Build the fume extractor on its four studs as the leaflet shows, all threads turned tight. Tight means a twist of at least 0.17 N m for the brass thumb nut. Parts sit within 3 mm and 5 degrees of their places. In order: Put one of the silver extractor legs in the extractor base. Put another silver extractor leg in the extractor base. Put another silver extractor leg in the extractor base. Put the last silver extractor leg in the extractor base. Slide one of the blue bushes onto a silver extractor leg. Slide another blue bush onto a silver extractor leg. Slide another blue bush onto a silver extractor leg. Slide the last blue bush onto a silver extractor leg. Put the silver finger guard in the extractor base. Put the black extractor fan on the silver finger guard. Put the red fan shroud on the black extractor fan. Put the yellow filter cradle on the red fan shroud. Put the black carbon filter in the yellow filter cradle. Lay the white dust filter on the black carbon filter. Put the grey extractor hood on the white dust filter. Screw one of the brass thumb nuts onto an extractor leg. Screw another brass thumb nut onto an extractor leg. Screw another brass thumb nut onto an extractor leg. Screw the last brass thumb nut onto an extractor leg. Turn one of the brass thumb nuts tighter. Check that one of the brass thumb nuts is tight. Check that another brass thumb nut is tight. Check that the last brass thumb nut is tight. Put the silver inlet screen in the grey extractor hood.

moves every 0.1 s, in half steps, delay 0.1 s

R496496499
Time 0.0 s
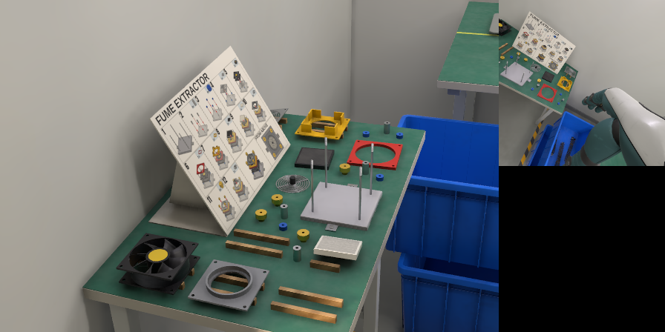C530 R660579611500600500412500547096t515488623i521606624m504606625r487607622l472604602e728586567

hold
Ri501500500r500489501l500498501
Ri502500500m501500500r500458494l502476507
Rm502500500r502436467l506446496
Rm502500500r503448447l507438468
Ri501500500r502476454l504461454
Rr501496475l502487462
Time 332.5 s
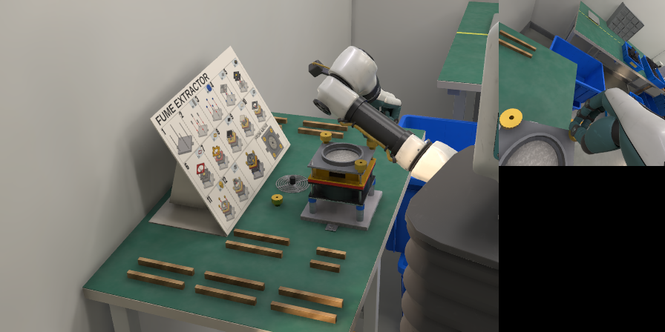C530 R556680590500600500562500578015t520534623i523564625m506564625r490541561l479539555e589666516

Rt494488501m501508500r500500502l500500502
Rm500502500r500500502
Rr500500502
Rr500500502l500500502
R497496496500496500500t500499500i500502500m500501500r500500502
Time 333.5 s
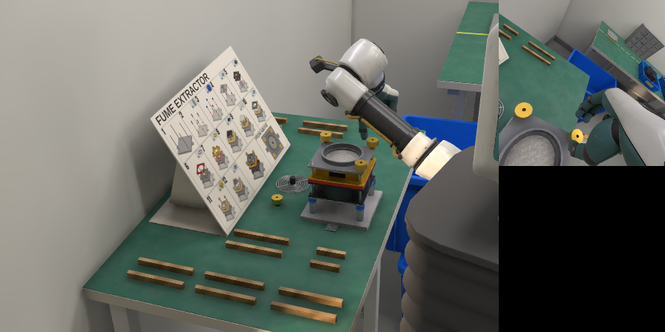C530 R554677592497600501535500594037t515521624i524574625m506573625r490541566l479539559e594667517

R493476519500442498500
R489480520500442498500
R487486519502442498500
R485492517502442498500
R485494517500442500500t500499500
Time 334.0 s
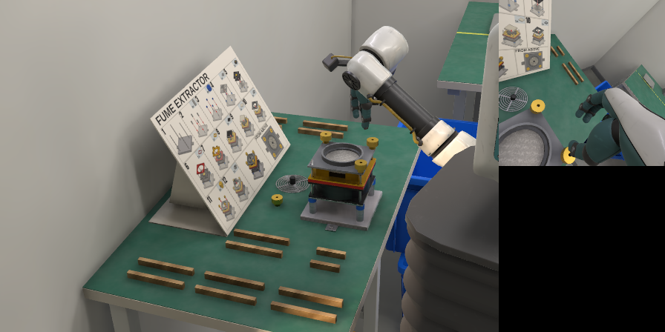C530 R551674598500600500478500598037t515521624i524574625m506573625r490541566l479539559e603668525

R485496517500444500500
R484496515502448500500
R489496508500466500500
R496496501500486500500
hold
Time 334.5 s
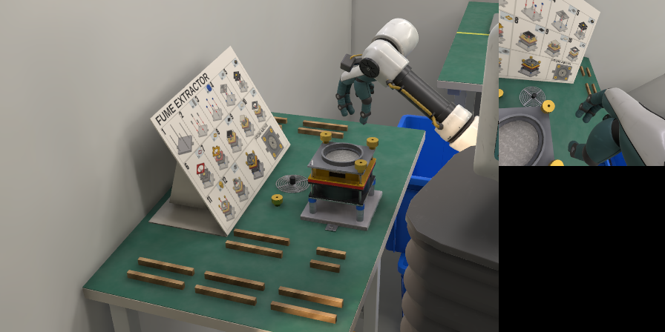C530 R549674602500600500450500586038t515520624i524574625m506573625r490541566l479539559e611666534

R499498496
hold
B499498503
B496494514
B493489528
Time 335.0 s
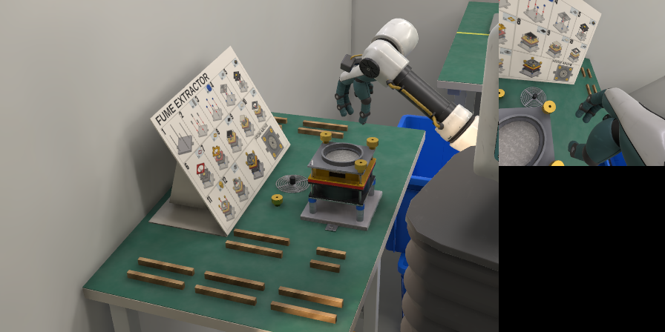C530 R547674601500600500448500586038t515520624i524574625m506573625r490541566l479539559e611666535

B489483542
B486477553
B483473563
B482471569
B482470572
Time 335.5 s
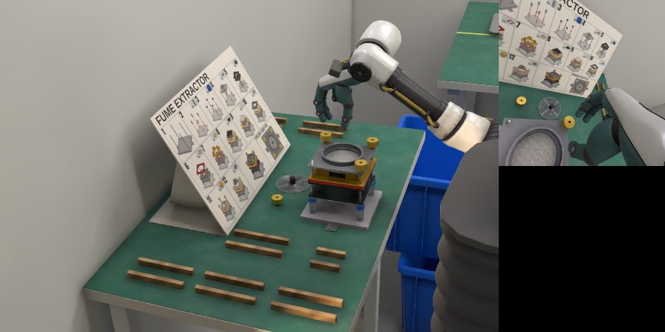C530 R534674594500600500431500573038t515520624i524574625m506573625r490541566l479539559e610666543

B483470570
B483471568
B485474560
B487479551
B490484539
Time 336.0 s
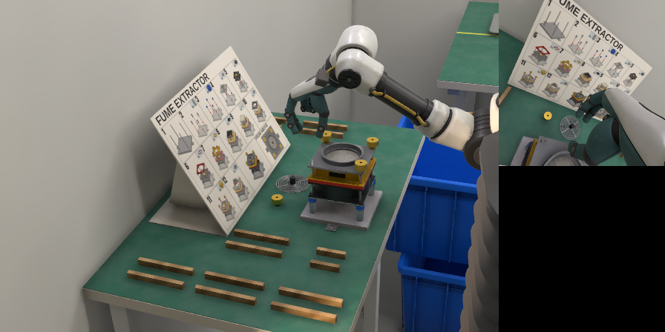C530 R519674584500600500416500554038t515520624i524574625m506573625r490541566l479539559e606666551

B493490525
B497495511
hold
hold
hold
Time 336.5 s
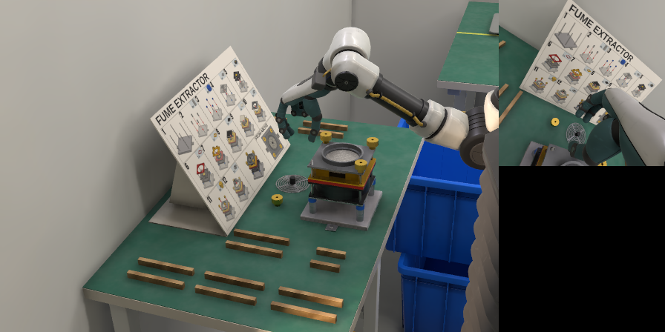C530 R517674581500600500414500550038t515520624i524574625m506573625r490541566l479539559e604666553

hold
hold
hold
hold
hold
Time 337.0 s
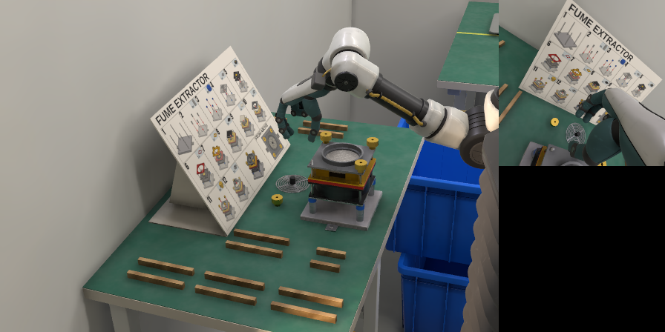C530 R517674581500600500414500550038t515520624i524574625m506573625r490541566l479539559e605666553

R487516504500478500500
R472534513500456500500
R469548518500444500500
R470552515500444502500
R473556511500442502500
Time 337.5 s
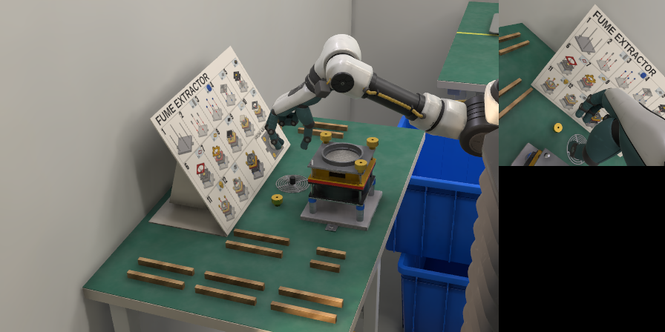C530 R511683584501600500402500518038t515520624i524574625m506573625r490541566l479539559e607663563

R477558508500442502500
R481560505500442500500
R483562505500442500500
R485564507498442502500
R487566506498442502500
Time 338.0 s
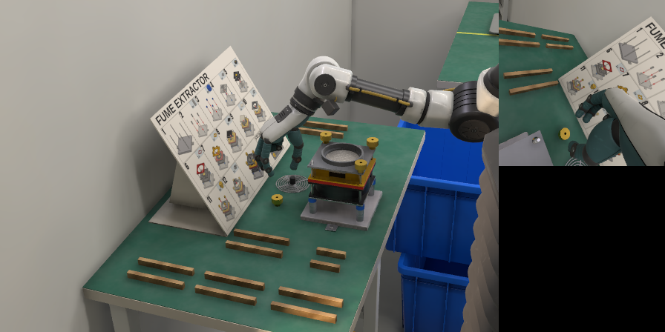C530 R506700587501600500406501467038t515520624i524574625m506573625r490541566l479539559e602658569

R487562504500446502500
R488552502500452500500
R494530499500470500500
R500508498
R504498497502498502500
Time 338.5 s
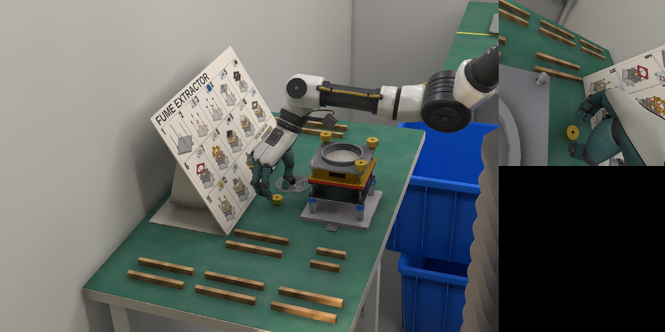C530 R503711588501600499422500438038t515520624i524574625m506573625r490541566l479539559e590653569

hold
R502496500
hold
hold
R502506498
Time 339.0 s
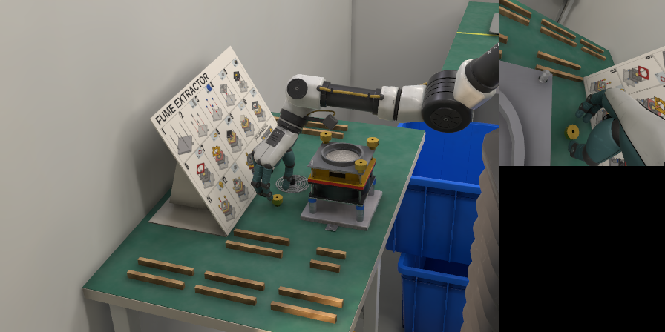C530 R503711588500600500422500438038t515520624i524574625m506573625r490541566l479539559e590653568

R502514498
R502518498
R502516500
R502510498
R502504498
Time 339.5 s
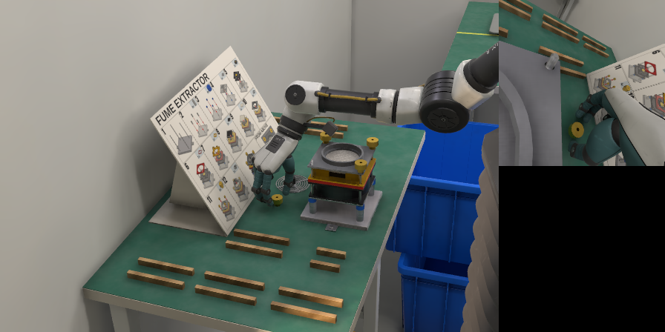C530 R503716588500600500422500438038t515520624i524574625m506573625r490541566l479539559e589653568

hold
hold
Rt500505500i500495500m500496500
hold
Ri500495500m500496500
Rt500504500i500495500m500496500
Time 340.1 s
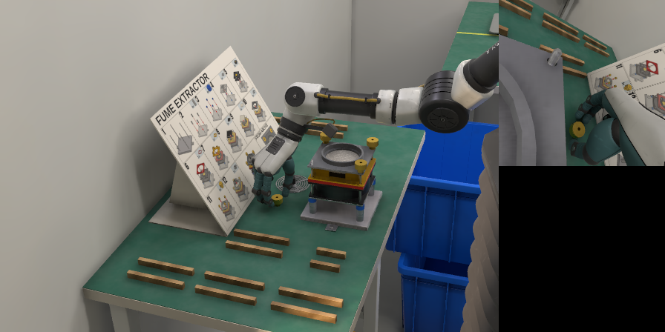C530 R503716588500600500422500438029t515525624i524569625m506569625r490541566l479539559e589653568

Rt500504500i500495500m500496500
Ri500495500m500496500
Rt500504500i500494500m500496500
Rt500504500i500494500m500496500
Rt500499500i499499500m500496500
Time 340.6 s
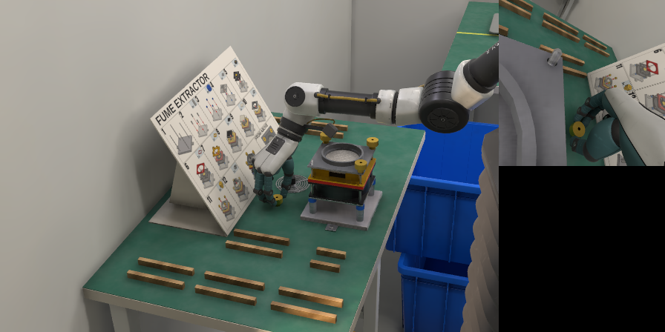C530 R503716588500600500422500438020t515528624i524563626m506564625r490541566l479539559e589653568

Rm500496500
Rt501502499i499498499m500501500
Rt501510498i499494498m500499499
Rt501515496i499492498m500497498r500500497l500500497
Ri499492498m500495498
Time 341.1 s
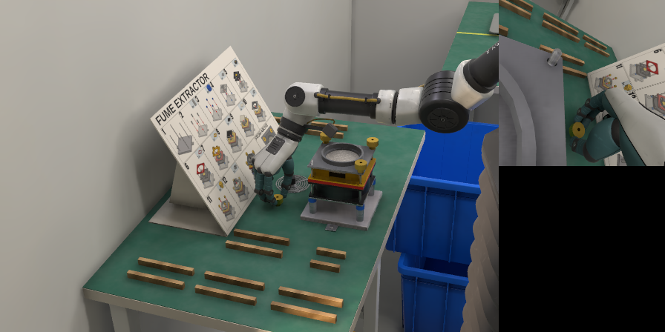C530 R503716588500600500422500438018t515528624i524562626m506562625r490541566l479539559e589653568

Ri499491498r500500497l501500497
R502492498t502512497r500500497l501501498
R502488498l501501498
R502480498r500500497l500500498
R502474498r500500497l500500498
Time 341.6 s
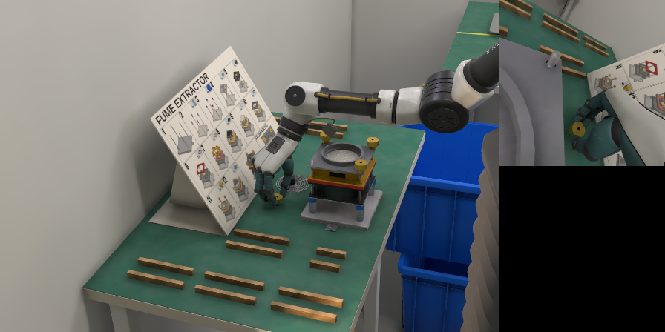C530 R503715588500600500422500438017t514529624i524561626m506561625r490541561l479540555e589653568

R502472498
R502474498r500501497l500501498
R502482498t502513497i498491497
Rt502515496i498490496m500495498l500501498
Rt502516495i498489496m500494497r499501499
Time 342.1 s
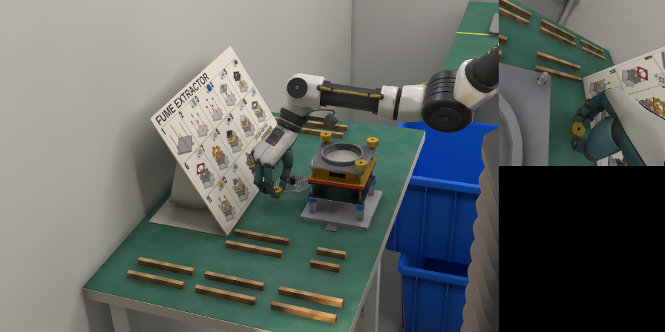C530 R503711588500600500422500438017t514529624i524561626m506561625r490541557l479541552e590653569

Rt502517495l500501499
Rr499501499
Rm499494498r500501499
hold
R504494499
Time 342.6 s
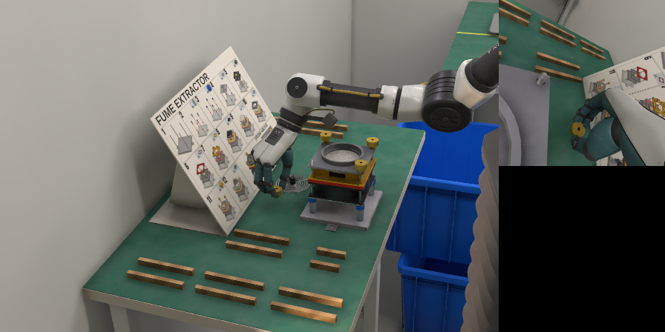C530 R503711588500600500422500438016t514530624i524561626m506561624r490542556l478542551e590653569

hold
hold
hold
R501474496
R501448492498500500500
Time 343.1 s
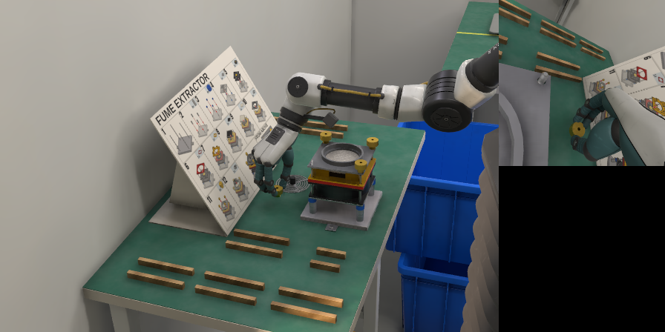C530 R503710588500600500422500438016t514530624i524561626m506560624r490543556l478542551e591653569

R508420486496500501500
R521404478494500501500t503515496m500496498
R538398471494500501500t503516495m500495498
R553404464494500501500t503517495i498488496
R566414462494500501500
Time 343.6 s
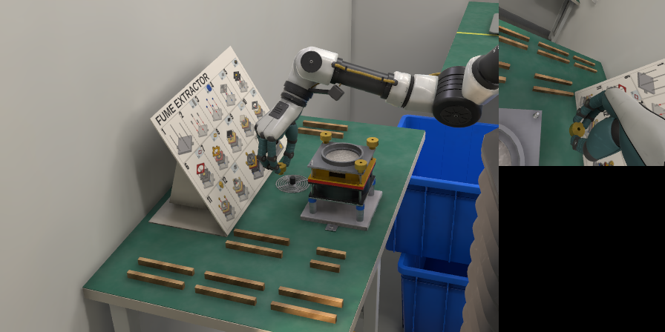C530 R508689583499600497422497438016t515529624i524561626m506560624r490543556l478542551e602653577

R572428459494500501500
R561460465494500501500
R542492474
R520504486
R505502493498498500500
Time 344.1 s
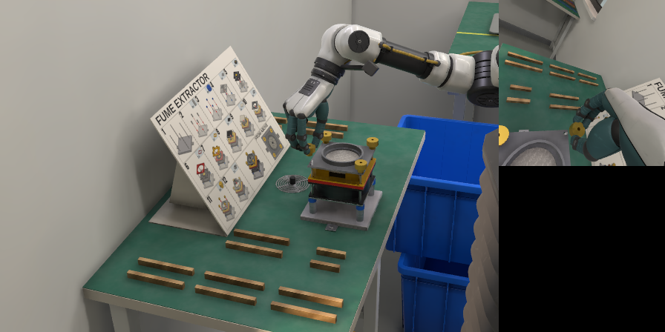C530 R523678575498600493422494438016t515530624i524561626m506560624r490543556l478542551e618650586

hold
hold
hold
hold
R500498500502502500500
R500500500506502499500
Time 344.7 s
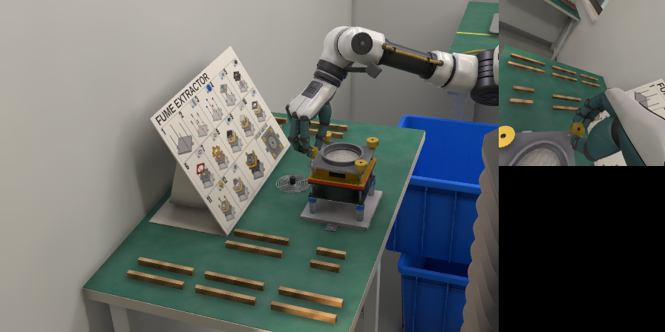C530 R523679575498600493422494438016t515530624i524561626m506560624r490543556l478542551e618650586

R500502498
R499502496
R500504498
R500504498
R502506498t502512497i498490497m500497499
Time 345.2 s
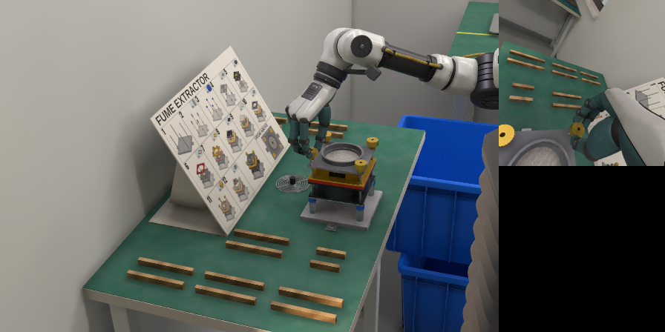C530 R522680575498600495422495438016t515530624i524561626m506560624r490543556l478542551e617651585

R502506498
R502504498
hold
hold
hold
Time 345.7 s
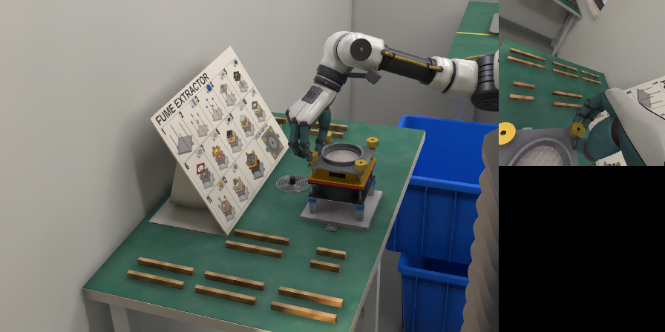C530 R522682575498600495422495438017t514529624i524561626m506561625r490543556l478542551e618652584

R500500498
R500504498
R500504498
R502502498500506500500
R502500498502538500500t503513497i497489496
R502500498502576500500
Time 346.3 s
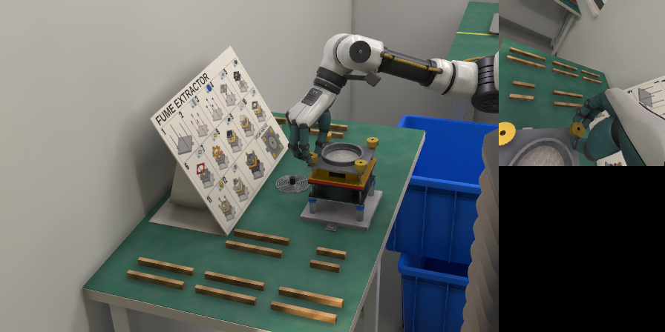C530 R522683575498600495419495442017t514529624i525561626m506561625r490543556l478542551e620653583

R504500497500594500500t503514496i497488496m500496498
R504500497500598502500t503517495i498487495m500495498
R502500498500596500500
R501500496500598500500
R501500496502600500500
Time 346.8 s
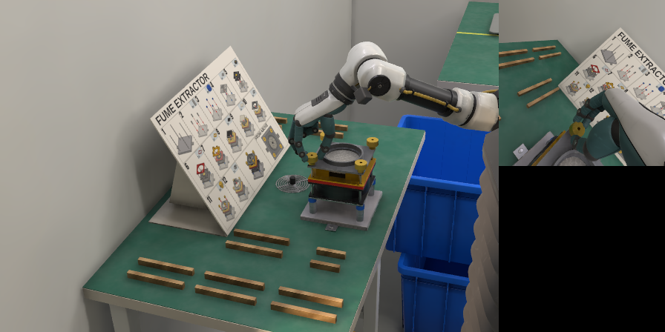C530 R523683575495600498402495519016t515530624i524561626m506561625r490543556l478542551e621667558

R501500496502602500500
R501500496502602498500
R499500494500602498500
R499500494500600498500
R499500494502600500500
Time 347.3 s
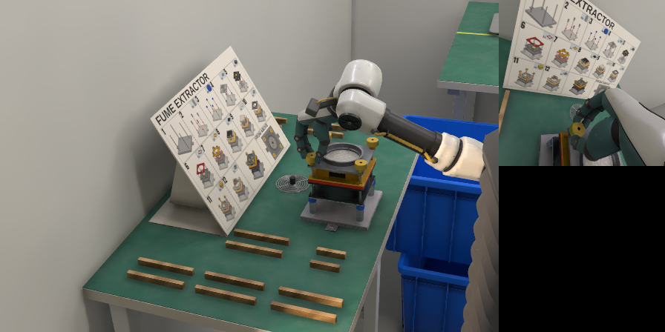C530 R523683575495600502461496592016t514530624i524561626m506561625r490543556l478542551e604669529

R499498494502602500500
R499498494502600498500
R499498496500570498500
R499498496500532500500
hold
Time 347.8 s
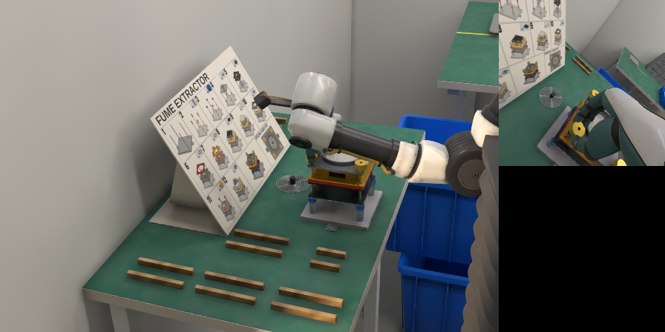C530 R523683575499600505526495597016t514530624i524561626m506561625r490543556l478542551e589663526

hold
Rt504514496i498489496m500495498
Rt502506499i499495499m500498500
Rt500499500i500501500m500501500
Rt500497500i500503500m500503500
Rt500495500i500504500m500505500
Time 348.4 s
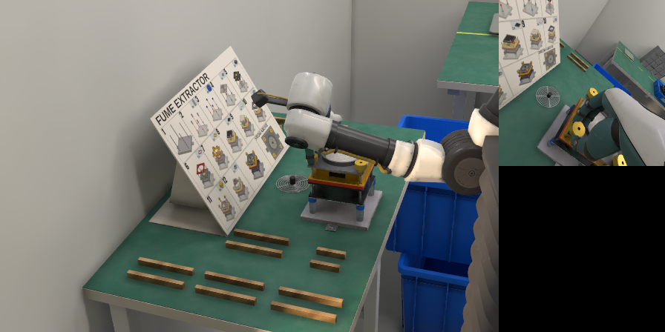C530 R523683574498600505527495596020t514528624i524563626m506563625r490543556l478542551e589663526

Rt501488500i500513499m500512500r500500503l500499503
Rt501492500i499512499m500511500r500499504
Ri499508499m500507500r500498507l501498506
Ri499501500l500499503
Rr500500504l500500503
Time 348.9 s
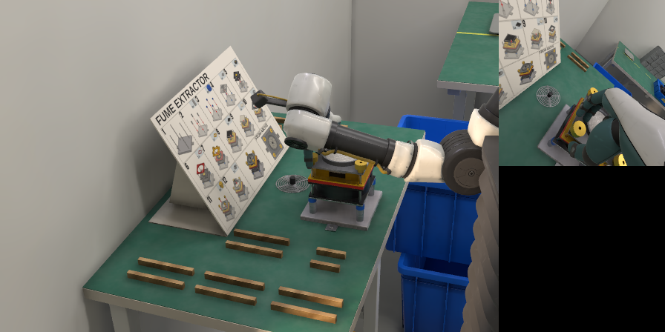C530 R523683574498600505527495596040t515519624i523575625m506574625r490541562l478540556e589663526

R502496498500498500500r500500502l500500502
R498496500496482499500r500500502
R496496503491460495500
R491496516495458497500r500500502l500500501
R485496529504472497500r500499501
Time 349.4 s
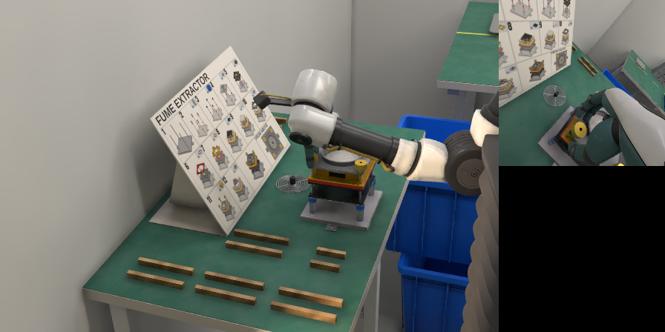C530 R522683576500600501506499600040t515519624i523574625m506574625r490541565l478540558e591664528

R484496535506484499500
R487496533502486502500
R497496531500486502500l501499501
R509496531502486500500t499507500
R518496521502486500500t497508499
